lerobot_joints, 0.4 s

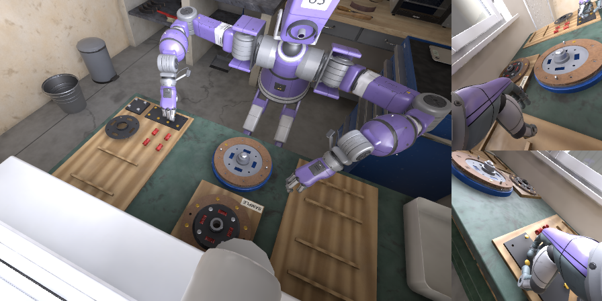R joints 125 110 -100 127 89 -46 -8, 380 -386 10, -1 0 -100, 92 39 -1, 10, tips 18 29 107, 18 65 108, 6 43 74, -10 40 66. L joints 142 65 -109 113 95 -48 1, 522 188 72, 0 0 -100, -69 72 0, 43, tips 14 -18 124, 23 -75 126, 6 -76 126, -10 -40 66. Torso joints 288. Base. Camera 960 51 730, -57 -17 -80, -39 92 7
{"right_j1.pos": 125.1, "right_j2.pos": 110.0, "right_j3.pos": -100.2, "right_j4.pos": 126.6, "right_j5.pos": 88.7, "right_j6.pos": -45.5, "right_j7.pos": -8.2, "right_grip.pos": 10, "right_thumb_x.pos": 17.6, "right_thumb_y.pos": 29.5, "right_thumb_z.pos": 106.8, "right_index_x.pos": 17.9, "right_index_y.pos": 64.7, "right_index_z.pos": 107.6, "right_middle_x.pos": 6.1, "right_middle_y.pos": 43.3, "right_middle_z.pos": 74.1, "right_ring_x.pos": -10.1, "right_ring_y.pos": 40.1, "right_ring_z.pos": 65.6, "left_j1.pos": 142.4, "left_j2.pos": 64.8, "left_j3.pos": -108.7, "left_j4.pos": 113.2, "left_j5.pos": 94.7, "left_j6.pos": -47.6, "left_j7.pos": 1.2, "left_grip.pos": 44, "left_thumb_x.pos": 14.4, "left_thumb_y.pos": -18.0, "left_thumb_z.pos": 124.3, "left_index_x.pos": 23.3, "left_index_y.pos": -75.4, "left_index_z.pos": 125.6, "left_middle_x.pos": 6.3, "left_middle_y.pos": -75.8, "left_middle_z.pos": 125.7, "left_ring_x.pos": -10.1, "left_ring_y.pos": -40.3, "left_ring_z.pos": 66.0, "t1.pos": 288.0, "forward.pos": 0.0, "left.pos": 0.0, "turn_left.pos": 0.0}

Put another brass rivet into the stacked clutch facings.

{"right_j1.pos": 125.1, "right_j2.pos": 110.0, "right_j3.pos": -100.1, "right_j4.pos": 126.6, "right_j5.pos": 88.7, "right_j6.pos": -45.5, "right_j7.pos": -8.2, "right_grip.pos": 1, "right_thumb_x.pos": 17.6, "right_thumb_y.pos": 34.5, "right_thumb_z.pos": 105.8, "right_index_x.pos": 18.9, "right_index_y.pos": 56.3, "right_index_z.pos": 107.8, "right_middle_x.pos": 6.0, "right_middle_y.pos": 43.7, "right_middle_z.pos": 73.5, "right_ring_x.pos": -10.2, "right_ring_y.pos": 40.4, "right_ring_z.pos": 65.0, "left_j1.pos": 142.4, "left_j2.pos": 64.8, "left_j3.pos": -108.7, "left_j4.pos": 113.2, "left_j5.pos": 94.7, "left_j6.pos": -47.6, "left_j7.pos": 1.2, "left_grip.pos": 45, "left_thumb_x.pos": 14.5, "left_thumb_y.pos": -18.3, "left_thumb_z.pos": 124.3, "left_index_x.pos": 23.3, "left_index_y.pos": -76.0, "left_index_z.pos": 125.6, "left_middle_x.pos": 6.3, "left_middle_y.pos": -75.9, "left_middle_z.pos": 125.6, "left_ring_x.pos": -10.1, "left_ring_y.pos": -40.3, "left_ring_z.pos": 66.1, "t1.pos": 288.0, "forward.pos": -0.1, "left.pos": 0.0, "turn_left.pos": 0.0}
